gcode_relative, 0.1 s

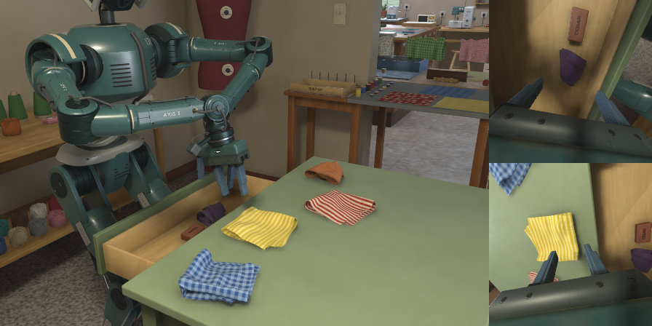R 543 -114 892, 25 2 -97, -97 1 -25, 50. L 344 73 809, -6 0 -100, -100 0 6, 100. Base. Camera 1148 -985 1362, -51 78 -35, 84 55 -2

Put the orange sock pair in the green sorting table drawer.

T2 G91 G1 X11.9 Y11.1 Z14.9 A0.0 B-0.5 C0.0 S105.5
